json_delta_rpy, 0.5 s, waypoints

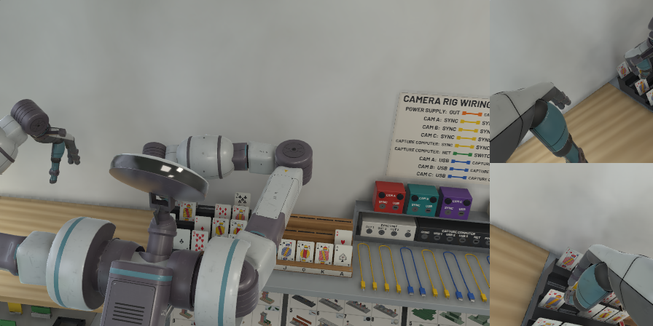R 621 134 143, -5 -7 -100, 99 -16 -4, 3, tips 22 41 153, 24 75 155, 9 54 93. L 490 451 304, 0 0 -100, -100 0 0, 119, tips 21 14 152, 30 -130 154, 6 -130 154. Camera -953 -417 1117, 88 16 -44, 20 -98 4

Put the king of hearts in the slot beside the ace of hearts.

{"right": {"position": {"x": -10.1, "y": 7.4, "z": -29.6}, "rotation": {"roll": 0.4, "pitch": -0.2, "yaw": 0.1}, "grip": 0.03, "thumb": {"thumb_x": -0.1, "thumb_y": -0.4, "thumb_z": 0.1}, "index": {"index_x": 0.1, "index_y": 0.5, "index_z": -0.1}, "middle": {"middle_x": 0.0, "middle_y": 0.0, "middle_z": -0.4}}, "left": {"position": {"x": -0.5, "y": -1.0, "z": 0.6}, "rotation": {"roll": 0.0, "pitch": -0.1, "yaw": 0.0}}}
